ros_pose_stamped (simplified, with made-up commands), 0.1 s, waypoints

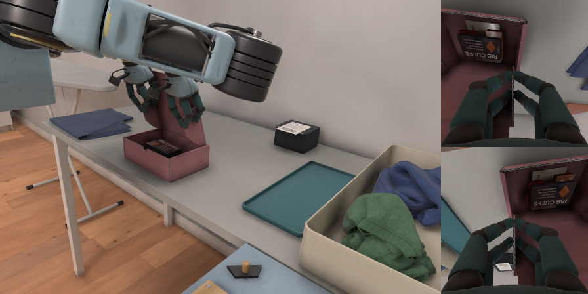R 446 -93 156, 29 -1 -96, 11 99 2, 0, tips 19 -7 130, 19 6 130, -19 6 130, -19 -7 131. L 448 95 157, 29 0 -96, -9 100 -3, 0, tips 19 5 130, 19 -9 131, -19 -8 131, -19 5 130. Base. Camera -97 -676 404, 70 60 -38, 67 -74 5
right_pose: {position: {x: 0.4462, y: -0.0933, z: 0.1556}, orientation: {x: 0.054, y: 0.988, z: 0.003, w: 0.145}}
right_gripper: {position: 0.0000}
right_thumb: {thumb_x: 0.0187, thumb_y: -0.0072, thumb_z: 0.1299}
right_index: {index_x: 0.0186, index_y: 0.0060, index_z: 0.1303}
right_middle: {middle_x: -0.0186, middle_y: 0.0064, middle_z: 0.1304}
right_ring: {ring_x: -0.0186, ring_y: -0.0070, ring_z: 0.1306}
left_pose: {position: {x: 0.4484, y: 0.0948, z: 0.1570}, orientation: {x: -0.045, y: 0.988, z: -0.008, w: 0.146}}
left_gripper: {position: 0.0000}
left_thumb: {thumb_x: 0.0186, thumb_y: 0.0046, thumb_z: 0.1304}
left_index: {index_x: 0.0186, index_y: -0.0086, index_z: 0.1305}
left_middle: {middle_x: -0.0186, middle_y: -0.0083, middle_z: 0.1305}
left_ring: {ring_x: -0.0186, ring_y: 0.0051, ring_z: 0.1301}
base: {forward: 0.0000, left: 0.0000, turn_left: 0.000}

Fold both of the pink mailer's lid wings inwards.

right_pose: {position: {x: 0.4254, y: -0.0920, z: 0.1349}, orientation: {x: 0.070, y: 0.959, z: 0.016, w: 0.276}}
right_thumb: {thumb_x: 0.0187, thumb_y: 0.0058, thumb_z: 0.1232}
right_index: {index_x: 0.0186, index_y: -0.0145, index_z: 0.1177}
right_middle: {middle_x: -0.0186, middle_y: -0.0137, middle_z: 0.1186}
right_ring: {ring_x: -0.0186, ring_y: 0.0142, ring_z: 0.1180}
left_pose: {position: {x: 0.4270, y: 0.0938, z: 0.1353}, orientation: {x: -0.062, y: 0.959, z: -0.018, w: 0.274}}
left_gripper: {position: 0.0006}
left_thumb: {thumb_x: 0.0186, thumb_y: -0.0097, thumb_z: 0.1234}
left_index: {index_x: 0.0186, index_y: 0.0126, index_z: 0.1192}
left_middle: {middle_x: -0.0186, middle_y: 0.0126, middle_z: 0.1192}
left_ring: {ring_x: -0.0186, ring_y: -0.0146, ring_z: 0.1189}
base: {forward: -0.0001, left: 0.0002, turn_left: 0.000}
